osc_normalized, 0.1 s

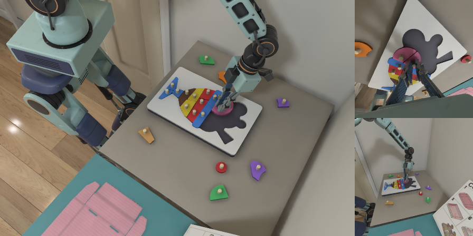R 532 20 800, -26 -17 -95, 57 -82 0, 10. Base. Camera 563 -558 1634, -16 49 -86, 95 31 0

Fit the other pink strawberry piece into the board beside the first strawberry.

[-0.004, -0.001, -0.009, 0.000, 0.000, 0.000, 1.00, 0.000, 0.000, 0.000]
